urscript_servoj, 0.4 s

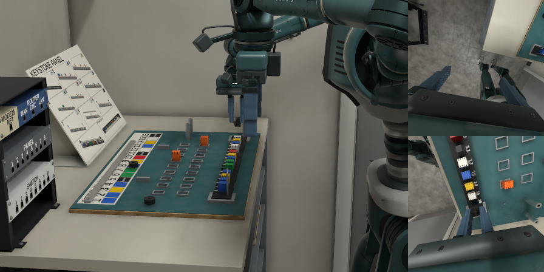R joints 99 81 -117 101 -92 71 -69, 391 -454 971, 0 0 -100, 100 -1 0, 18. L joints -10 110 28 134 117 -89 50, 292 297 1180, 0 0 -100, 0 -100 0, 110. Torso joints 501. Base. Camera 216 1381 1487, 14 -95 -30, -99 -14 -2
servoj([1.7201, 1.4077, -2.0500, 1.7584, -1.6119, 1.2434, -1.2063]) # right
rq_move(213) # right
servoj([-0.1677, 1.9214, 0.4955, 2.3378, 2.0348, -1.5469, 0.8797]) # left
rq_move(0) # left
set_torso([0.501])
set_base([0.000, 0.000, 0.0000])

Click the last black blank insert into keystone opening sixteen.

servoj([1.6944, 1.3731, -2.1343, 1.7328, -1.6236, 1.1303, -1.2082]) # right
rq_move(255) # right
servoj([-0.1660, 1.9224, 0.4972, 2.3366, 2.0377, -1.5485, 0.8792]) # left
set_torso([0.500])
set_base([0.000, 0.000, -0.0001])
